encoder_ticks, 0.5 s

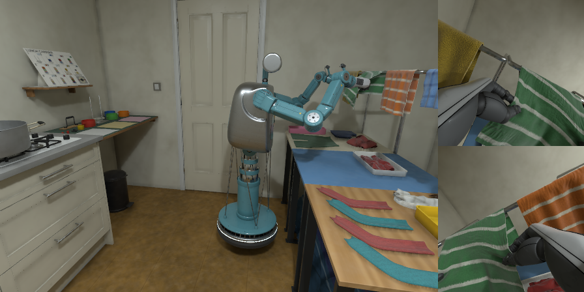R joints 75 28 -27 101 52 -69 89, 628 -105 1250, 30 89 -34, 95 -32 0, 0, tips 15 42 126, 20 53 126, 3 49 126. L joints 74 26 -23 99 50 -71 87, 635 109 1256, 31 -89 -33, -95 -33 0, 0, tips 24 -48 122, 29 -62 128, 5 -42 123. Torso joints 279. Base. Camera 74 -1643 1322, -17 94 -29, 98 18 0
2898,2372,1743,3199,2638,1262,3065,0,15,42,126,20,53,126,3,49,126,2892,2338,1783,3177,2621,1239,3037,0,24,-48,122,29,-62,128,5,-42,123,279,0,0,2048

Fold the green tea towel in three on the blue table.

2900,2373,1744,3206,2639,1257,3069,0,17,66,117,20,35,119,4,41,122,2882,2344,1784,3197,2630,1232,3036,0,17,-59,116,20,-35,119,5,-41,122,279,0,0,2048
